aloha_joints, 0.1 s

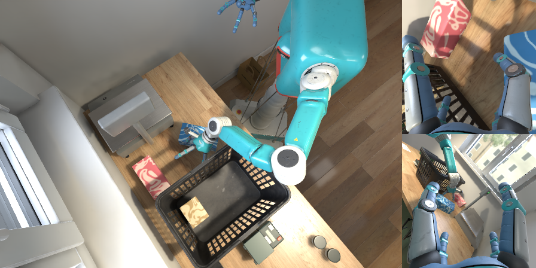R joints 41 26 -23 138 62 -56 99, 343 12 369, 25 97 -7, 97 -25 1, 126, tips 0 -73 123, 72 0 123, 0 72 123, -72 0 123. L joints 67 92 -89 118 -134 64 4, 447 515 106, 44 40 -80, 58 -81 -8, 112, tips 0 62 123, 96 0 109, 0 -63 123, -93 0 112. Torso joints 547. Camera 382 718 1084, 4 -29 -96, -99 -14 0
[1.167, 1.611, -1.553, 2.067, -2.332, 1.117, 0.072, 0.89, 0.000, 0.062, 0.123, 0.096, 0.000, 0.109, 0.000, -0.063, 0.123, -0.093, 0.000, 0.112, 0.718, 0.452, -0.395, 2.409, 1.076, -0.985, 1.735, 1.00, 0.000, -0.073, 0.123, 0.072, 0.000, 0.123, 0.000, 0.072, 0.123, -0.072, 0.000, 0.123, 0.547]

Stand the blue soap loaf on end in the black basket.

[1.168, 1.579, -1.536, 2.164, -2.343, 1.221, 0.167, 0.89, 0.000, 0.062, 0.123, 0.096, 0.000, 0.109, 0.000, -0.063, 0.123, -0.101, 0.000, 0.103, 0.717, 0.453, -0.394, 2.410, 1.078, -0.985, 1.734, 1.00, 0.000, -0.073, 0.123, 0.072, 0.000, 0.123, 0.000, 0.072, 0.123, -0.072, 0.000, 0.123, 0.547]
